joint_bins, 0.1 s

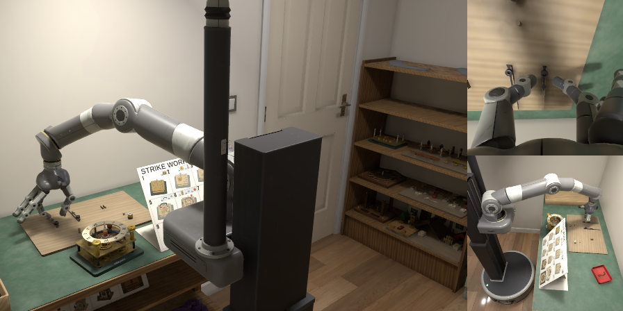R joints -13 71 14 47 -31 73 -87, 766 256 68, 0 6 -100, 2 100 6, 30, tips 0 -28 176, 30 124 157, 0 25 178, -30 124 157. Torso joints 850. Base. Camera -746 699 842, 71 -61 -35, -65 -76 3

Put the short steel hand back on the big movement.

128 128 128 128 128 128 128 50 128 128 128 128 128 128 128 128 128 128 128 128 128 128 128 128
